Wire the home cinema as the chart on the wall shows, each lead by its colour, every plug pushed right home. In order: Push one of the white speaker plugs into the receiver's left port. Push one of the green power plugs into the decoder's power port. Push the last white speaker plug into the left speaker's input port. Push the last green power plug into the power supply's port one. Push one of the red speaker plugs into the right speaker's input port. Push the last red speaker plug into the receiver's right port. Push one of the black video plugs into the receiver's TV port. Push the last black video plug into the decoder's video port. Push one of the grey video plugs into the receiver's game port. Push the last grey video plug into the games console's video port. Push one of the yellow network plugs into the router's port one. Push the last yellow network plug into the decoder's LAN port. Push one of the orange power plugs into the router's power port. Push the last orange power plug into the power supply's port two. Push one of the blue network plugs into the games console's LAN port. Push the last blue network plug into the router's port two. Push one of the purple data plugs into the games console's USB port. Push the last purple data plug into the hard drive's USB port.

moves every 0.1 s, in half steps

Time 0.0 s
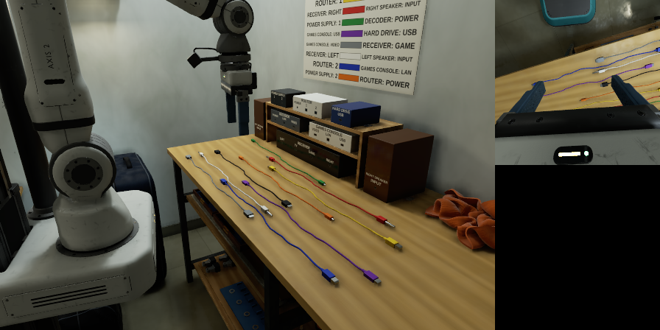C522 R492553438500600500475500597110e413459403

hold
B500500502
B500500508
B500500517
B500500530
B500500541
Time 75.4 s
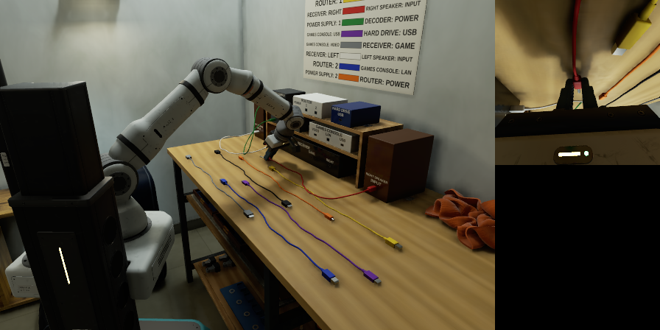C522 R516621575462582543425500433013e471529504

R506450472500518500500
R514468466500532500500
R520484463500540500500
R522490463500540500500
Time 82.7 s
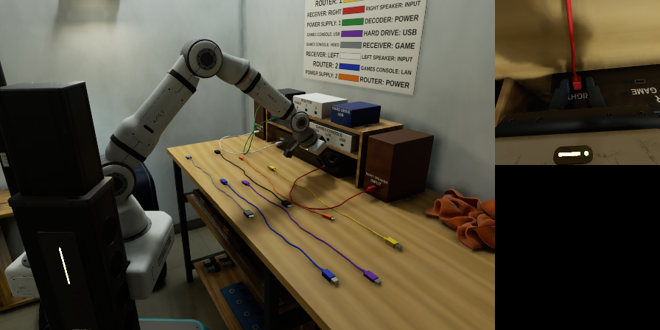C522 R568617535552581525457500590032e467516488

R476462487500504500514
R470456484500508500500
R471468483500514500500
R474476484500518500500
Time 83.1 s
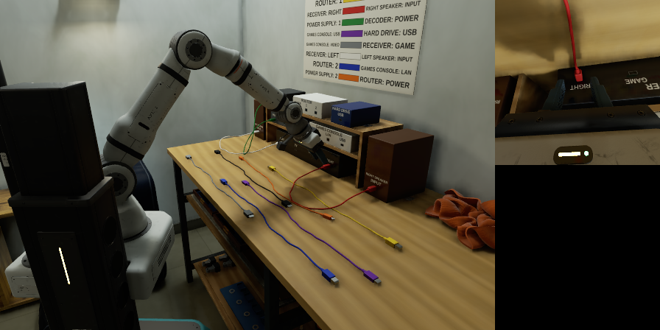C522 R562609531554581522463500593042e461510486

R474476484500518500500
R476478483500520500500
R477482485500520500500
R476484483500520500500
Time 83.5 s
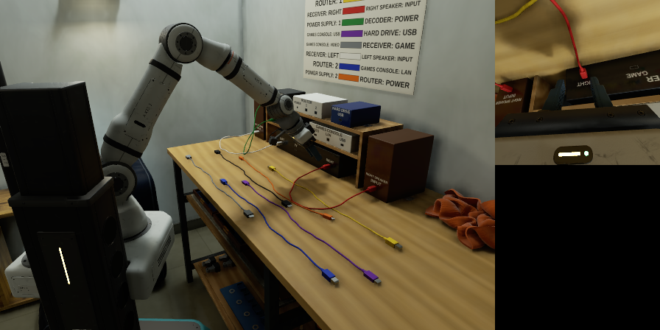C522 R557605529557581515475500597042e455506485

R475486481501520502500
R470488470499528503500
R464490460498534501500
R461496448500538500500
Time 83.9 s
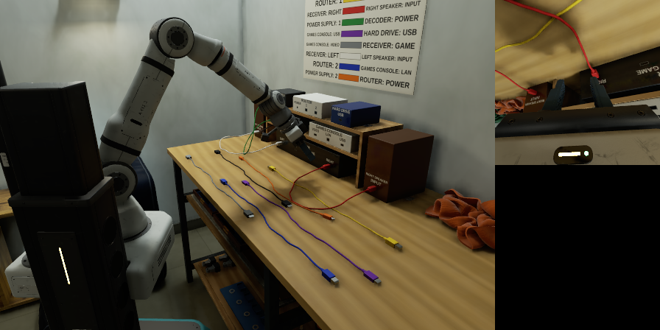C522 R550603522558581502496500600042e449503484

R463502443500540500500
R465508439501540502500
R465512439500540500500
R464512435500540500500
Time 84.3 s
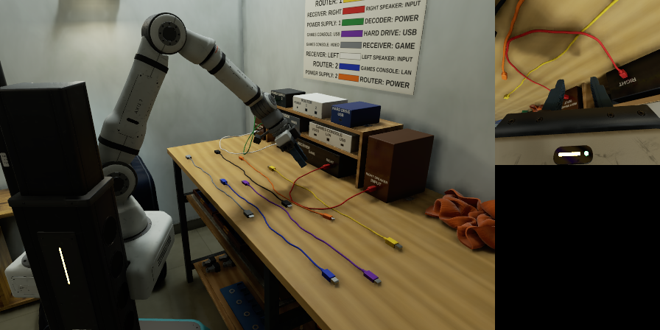C522 R543604509557581486524500597042e445500481

R463512438498540501500
R463510438499540503500
R463512438501540502500
R461512439500540500500
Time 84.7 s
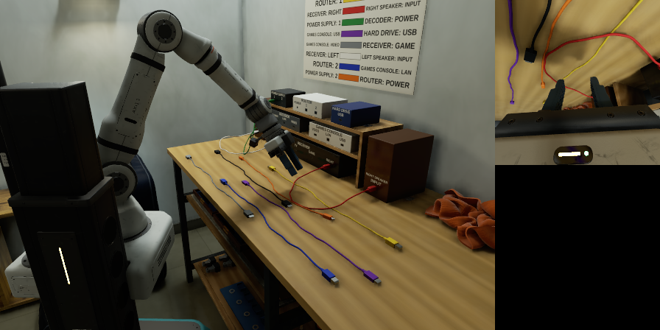C522 R535607496550582472550499586042e443499480

R461512439498540501500
R461510439498538501500
R464510440501538502500
R467508447501534502500
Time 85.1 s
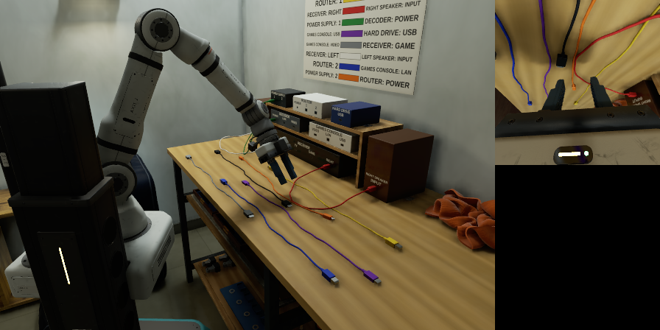C522 R528608486542582460569500572042e442498478

R472508458500528500500
R479506470500520500500
R485504478500514500500
R491502487498510501500
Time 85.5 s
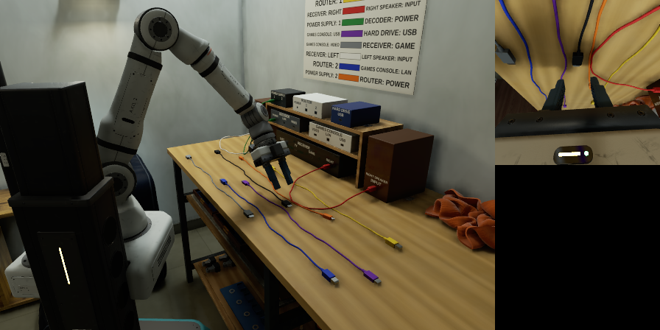C522 R524610479535582455580499560042e442498477

R496502493
R499500498500502500500
hold
hold
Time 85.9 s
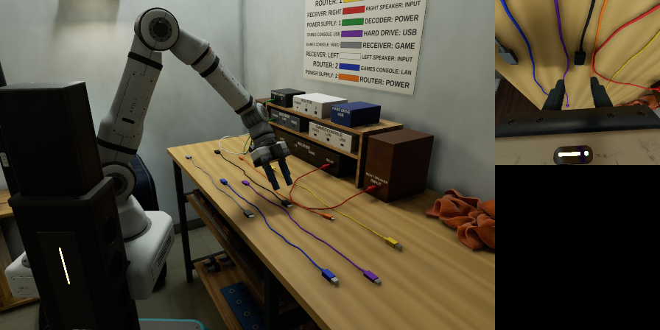C522 R523610478534582453581500558042e442498477

hold
R504516500500508500497
R507532501500516500494
R509548500500522500500
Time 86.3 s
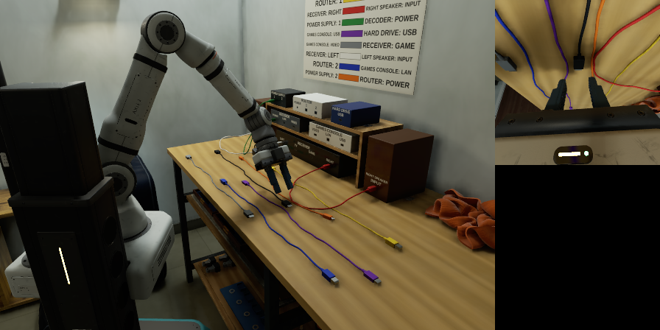C522 R524614478530582451585500552036e445499478

R509550500500524500500
R506544499500516500500
R503532501
R498518501
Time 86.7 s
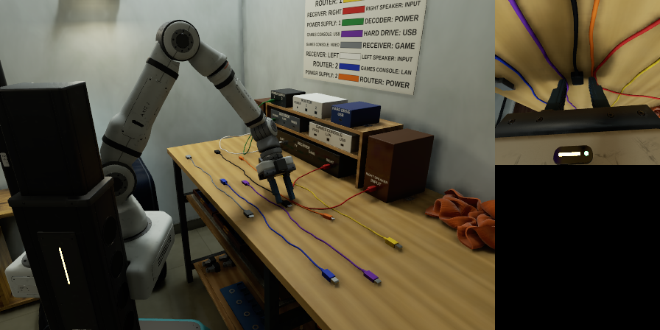C522 R525622478526582448590500544036e453504482

R500512500
hold
hold
R500502500500500500464
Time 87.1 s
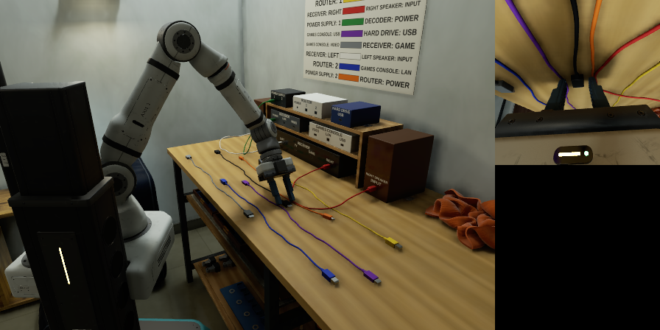C522 R525623478526582448590500544036e454505482

hold
hold
hold
hold
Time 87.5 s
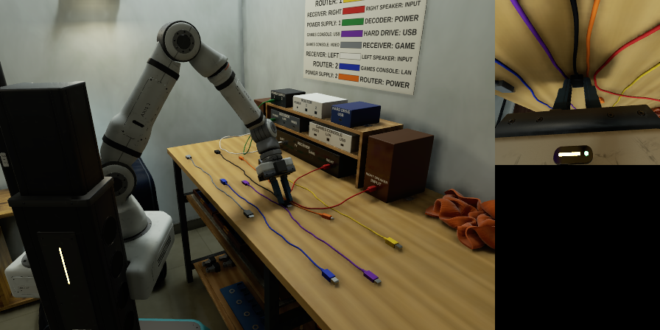C522 R525623478526582448590500544019e454505482

hold
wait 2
R501478506
R500456518501496502500
R501452547501482502500
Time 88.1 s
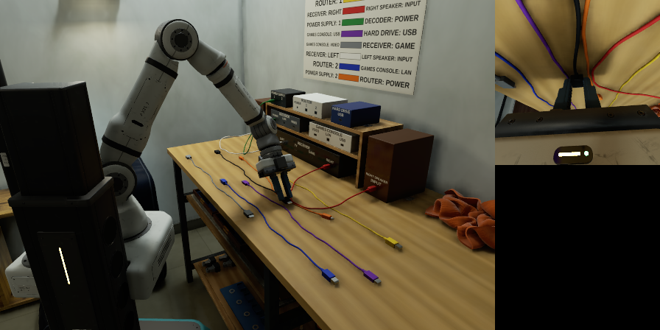C522 R525620479526582448590500544019e452503482

R500468572500468500500
R501482587500460500500
R501488587503458501500
R502492586503458501500
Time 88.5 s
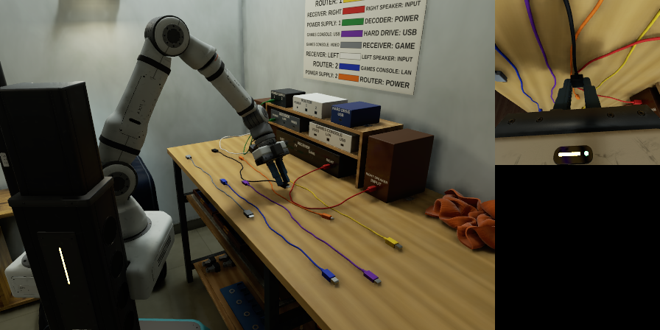C522 R525614495537582457575500566019e446501485

R501494587503458501500
R499494588501458502500
R499492588501458502500
R499492588501458502500
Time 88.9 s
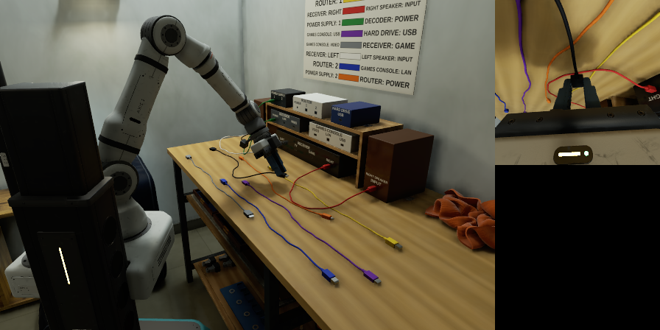C522 R525613513547583470553501585019e443501489

R499494588503458501500
R499494588503460501500
R499494588500460500500
R499492588500458500500
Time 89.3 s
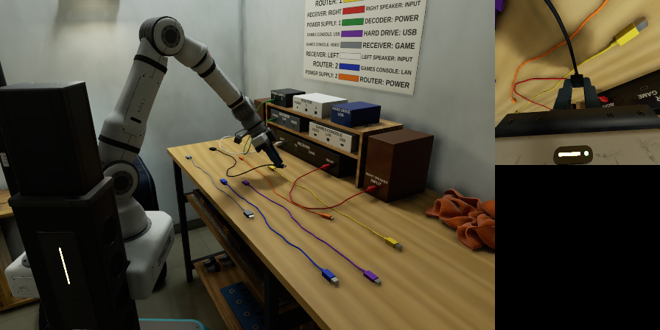C522 R525611531553583485526500597019e441502492

R497492589501458502500
R497492589501458502500
R497494589501458502500
R496494587501458502500
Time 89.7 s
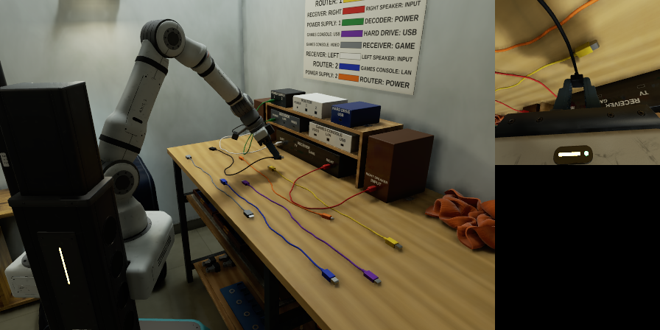C522 R525610549554584501497501600019e441503496

R496492587501458502500
R497494589501458502500
R501498589501460502500
R519510584500466500500
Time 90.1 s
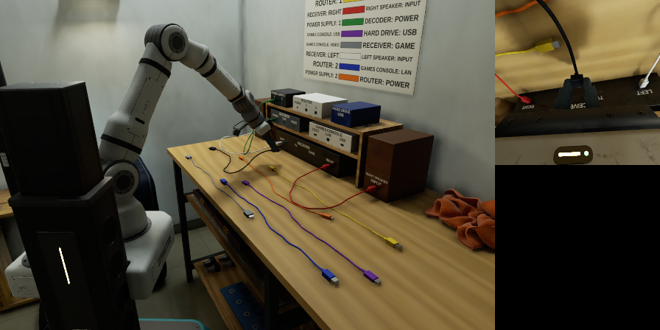C522 R524609567550585516468501595019e443506501

R540524576500474500500
R550532556500484500500
R548530534
R538518517
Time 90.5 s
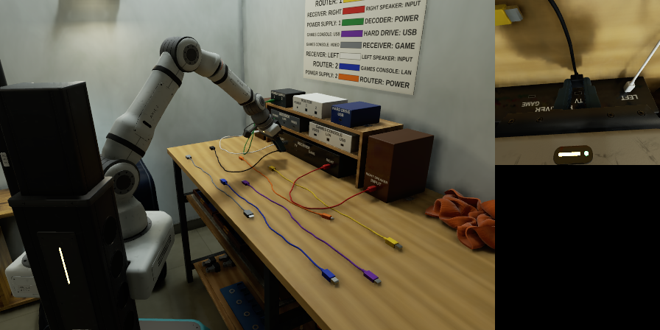C522 R533615579548585523456501590019e451515508

R526510512
R514502506
R506502504
R503500501
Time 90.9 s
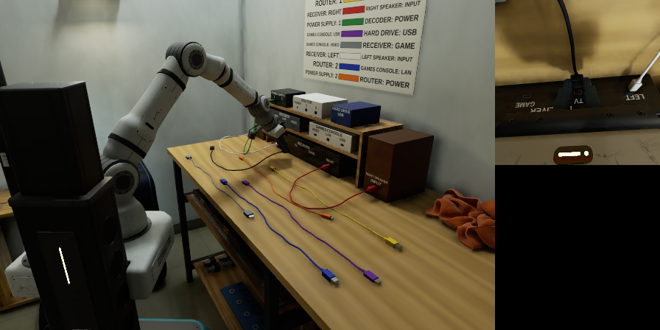C522 R536616581548585523456501590019e453518510

hold
hold
hold
R513498503501500497500
R523496506503500496500
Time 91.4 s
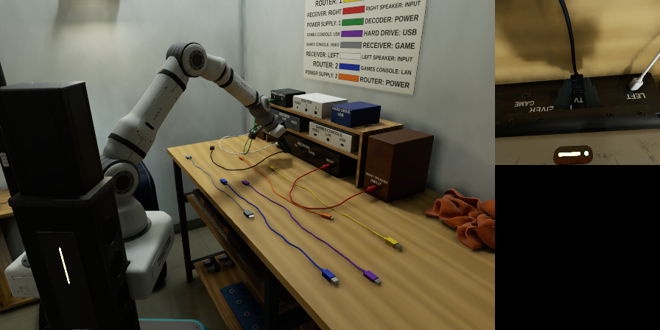C522 R538616582549584523456501590019e453518510

R527498509503500496500
R524498508
R520498508501500497500
R517500507
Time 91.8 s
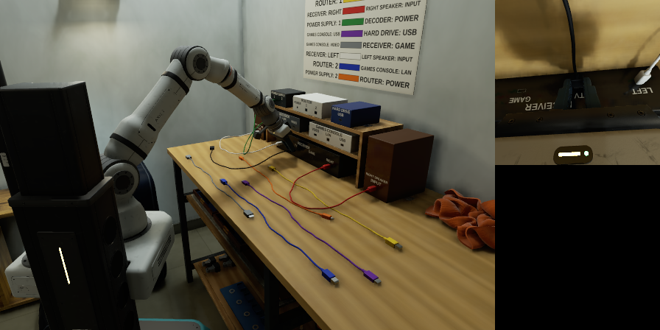C522 R542616583550583524456500590019e456521511

R512498505
hold
hold
R513500505
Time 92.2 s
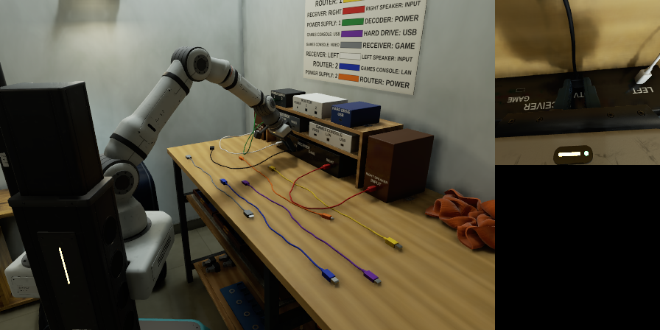C522 R543616584549584524456500590019e456521512

R518502509
hold
R514502506
hold
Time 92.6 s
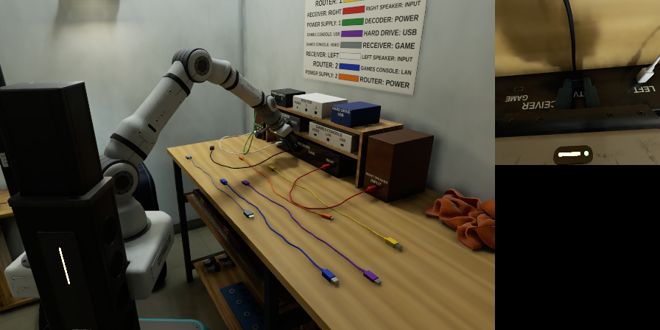C522 R544616584549584524456501590019e457522512

hold
R512502505
R514502506
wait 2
R505500502
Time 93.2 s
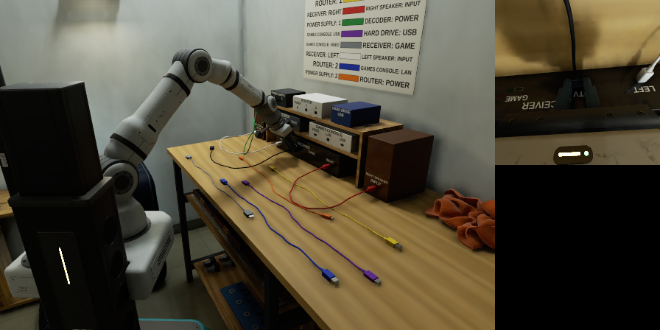C522 R544616584549584523456501590019e457523512

R497500499
R496500497
hold
hold
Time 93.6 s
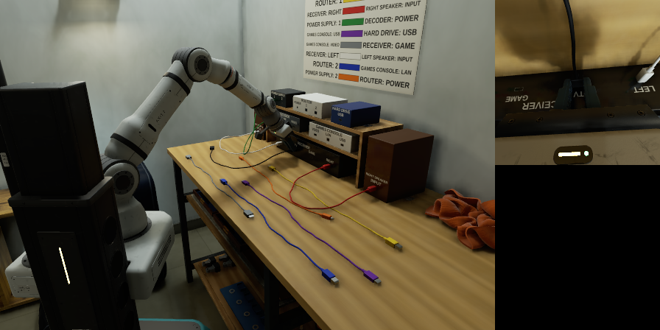C522 R544616584551583524456500590019e457522512

R497500499501500502515
hold
R499500498
R500498500
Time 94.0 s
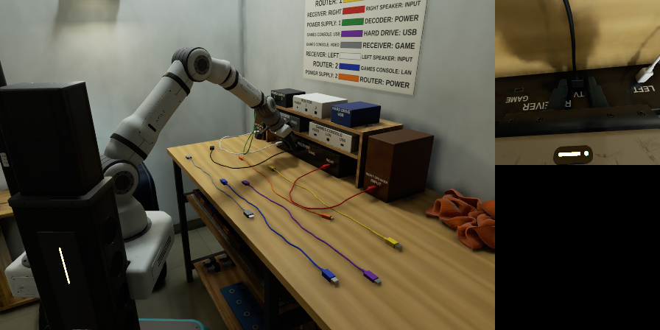C522 R544616584550583525456500590034e457522512

hold
hold
hold
R477470489500498500508
R451440477500492500500
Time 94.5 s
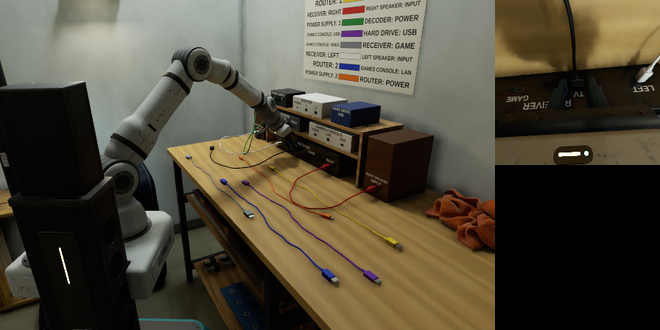C522 R543615584550583525456500590034e456520511

R424422468500482500500
R412432467500474500500
R403440476500470500500
R395444485500468500500
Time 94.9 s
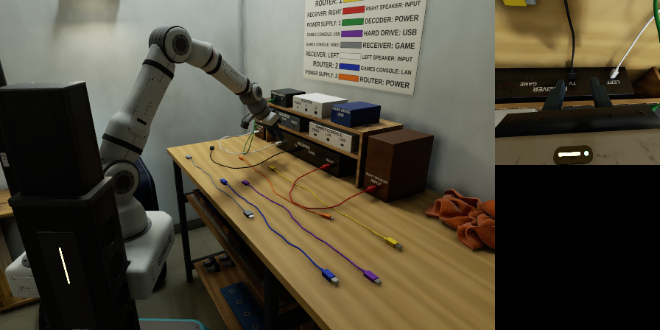C522 R526600578546583533442500582042e443506499

R389452497500466500500
R387460507498466501500
R385466521500466500500
R385474534500466500500
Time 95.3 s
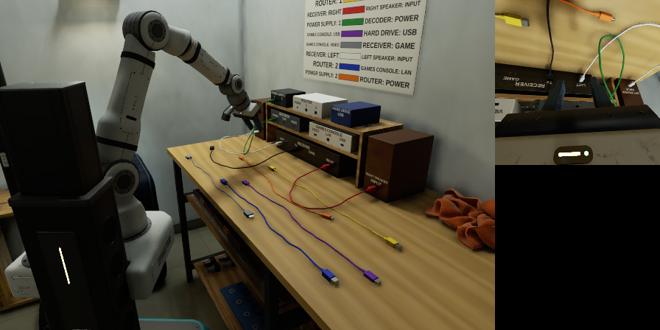C522 R503591579537582542425500566042e430497491

R387484547500466500500
R392492558500466500500
R393498564501466502500
R394500566501466502500
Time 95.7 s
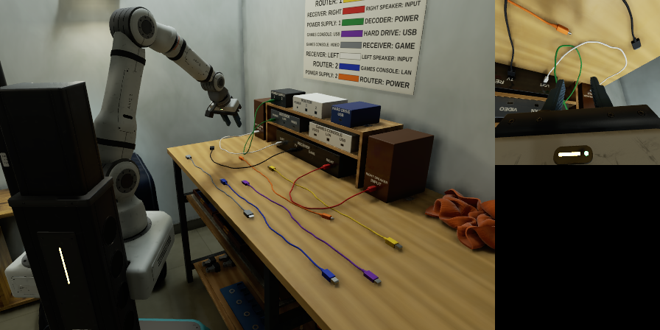C522 R484589588528582549413501549042e423496490

R394500566500466500500
R398504568500466500500
R404514572501464502500
R417528575501462502500
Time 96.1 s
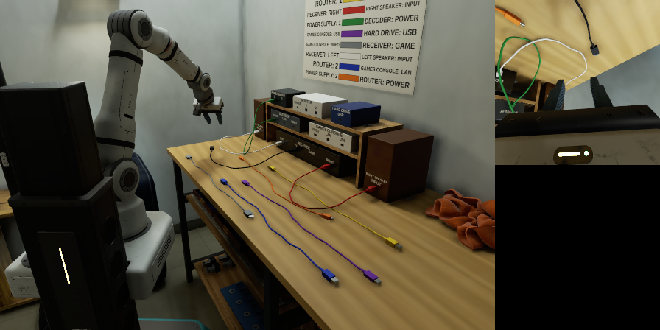C522 R460590603514582555403500524042e420497496

R444550577501462502500
R472568574503464501500
R497572562502470499500
R508562547502476499500
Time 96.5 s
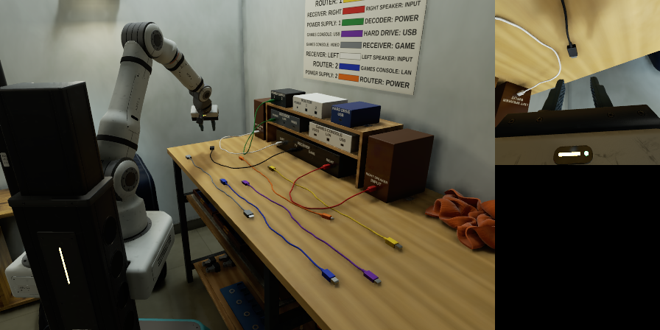C522 R453602618500582557400500500042e424505510

R510546533500482500500
R509534522501488502500
R504520513
R503508505502498499500
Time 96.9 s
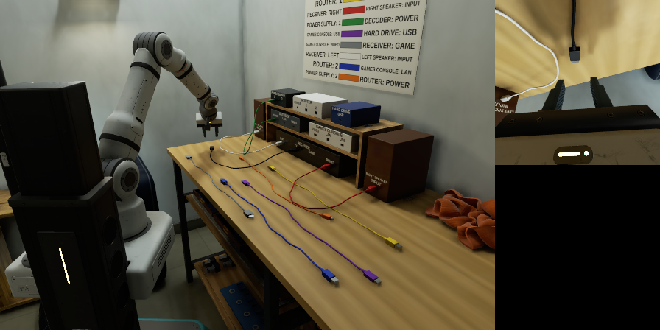C522 R454609623495582557400500491042e428511517

R501504502500498500500
hold
hold
R500498500
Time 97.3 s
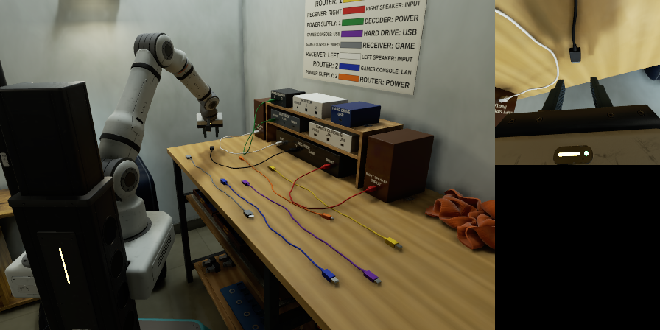C522 R455610623494582557401500490042e428511517

R499504498500502500495
R501534493500504500500
R503564487500508500500
R504566489
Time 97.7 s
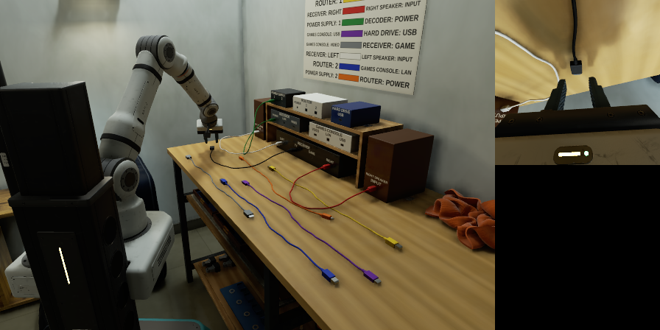C522 R455617622496582557400500493037e429513519

R502544495
R499524498
R500514500
R500506500
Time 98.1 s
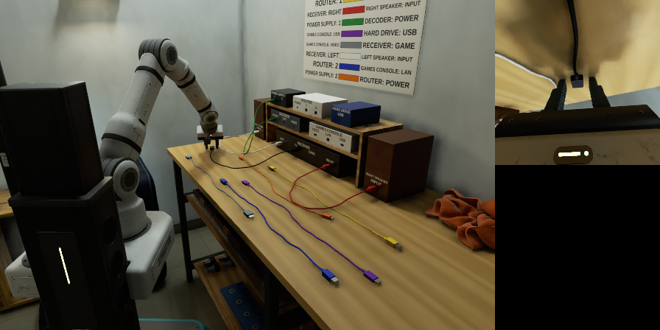C522 R455623621496582557400500494037e430515522

hold
hold
R500500500500500500463
hold
hold
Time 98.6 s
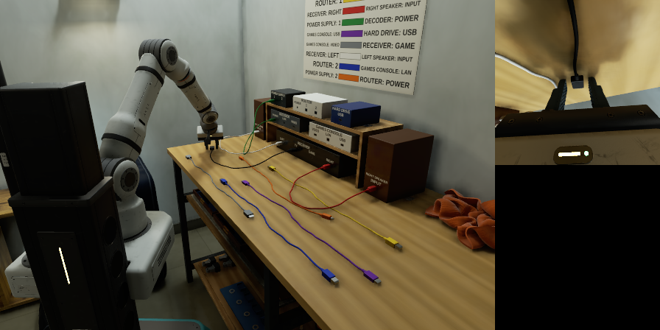C522 R455624621496582557400500494030e430515522

hold
hold
hold
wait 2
R492482506
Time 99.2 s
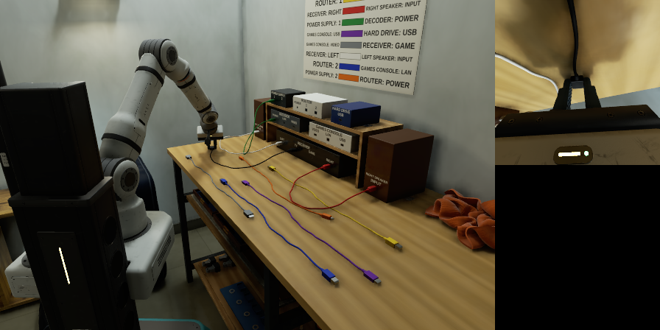C522 R455624621496582557400500494019e430515522

R484464517
R467446532
R455442545
R448438553
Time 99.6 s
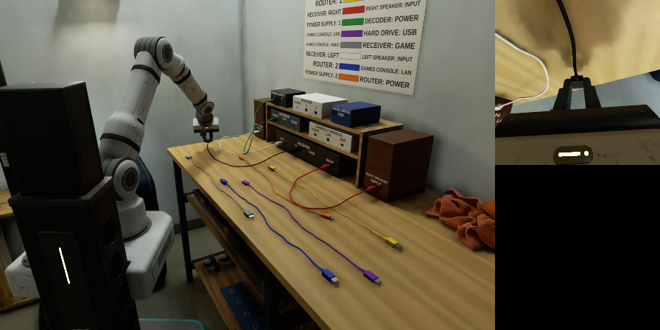C522 R449614627496582557400500494019e426513521

R448440553
R457450544
R467464532
R484480517
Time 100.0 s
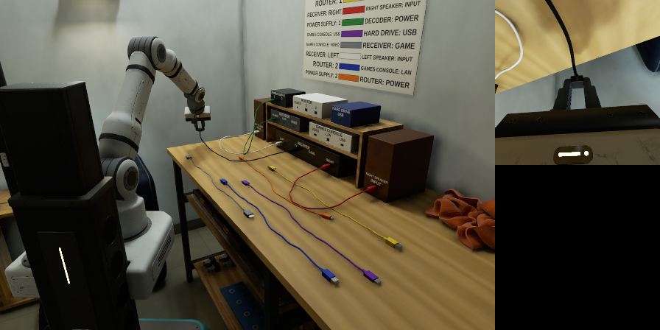C522 R440604636496582557400500494019e421513523

hold
hold
R500500500
R498496496502502499500
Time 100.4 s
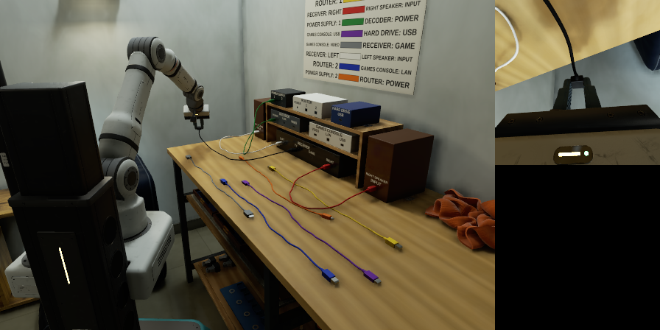C522 R440604637496582557400500494019e421513523

R496478482502508499500
R492454462500516500500
R495432440500526500500
R502426428500532500500
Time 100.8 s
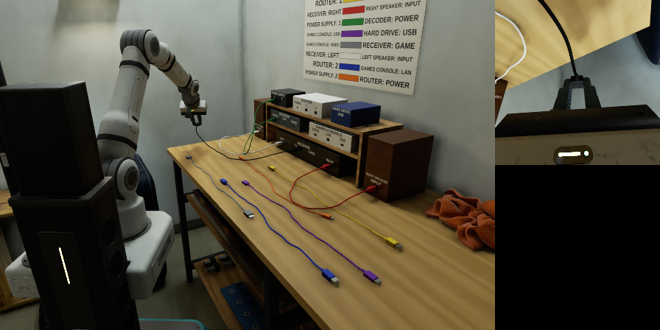C522 R439596630503582558400500504019e418507515

R524434419500536500500
R550452417498538501500
R577472422498538501500
R592486425498536501500
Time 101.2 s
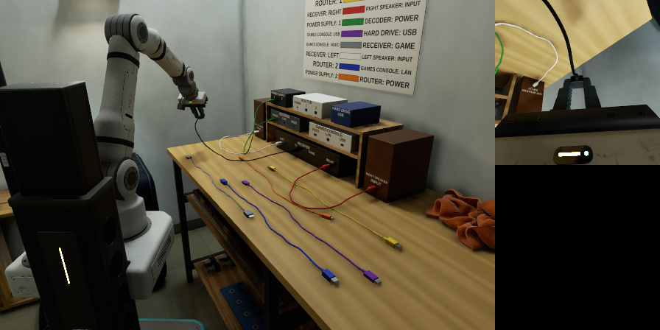C522 R447585614517582555405500530019e415498500

R599496429499536498500
R600500431499534498500
R600500431499534498500
R601502430500534500500
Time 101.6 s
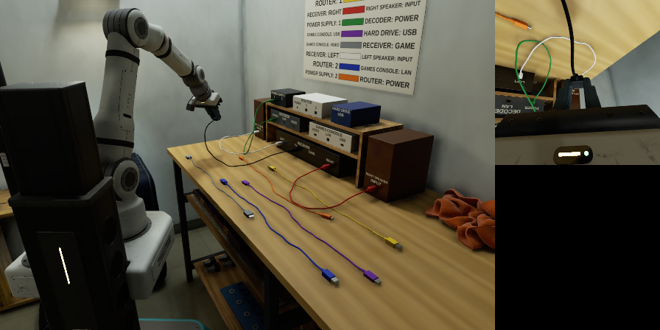C522 R464585602528582551413500549019e418496493

R600500431500534500500
R600500432500534500500
R604500440499534498500
R608500449499534498500
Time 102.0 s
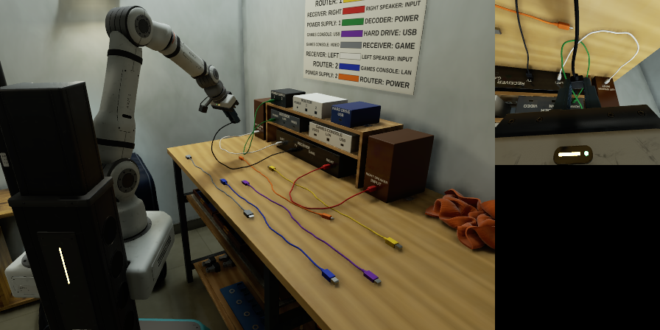C522 R488585586541581542429500570019e422495489

R613500462499534498500
R615500472500534500500
R614502486500532500500
R612508496499528498500
